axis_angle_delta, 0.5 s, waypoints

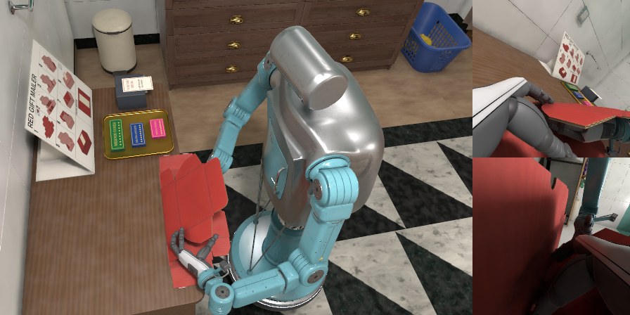R 450 65 14, 84 12 -52, -11 99 6, 96, tips 15 -13 123, 21 101 125, 4 106 125. L 419 156 58, -35 -92 -18, -94 34 6, 96, tips 15 12 123, 21 -94 128, 4 -111 125. Base. Camera 533 763 1234, -20 -59 -78, -97 22 8

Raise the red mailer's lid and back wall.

right position: 0.0 -0.2 -1.1; rotation: -0.48 0.81 -0.33 1.4; gripper: 8.6; thumb: 1.2 0.9 0.3; index: 0.5 -1.1 0.2; middle: 0.0 0.0 0.0
left position: 1.8 -0.2 1.0; rotation: -0.26 0.94 0.20 4.9; gripper: 9.6; thumb: 0.0 0.0 0.0; index: -0.1 -0.7 -0.2; middle: 0.0 0.9 0.1
base: 0.0 0.0 0.0
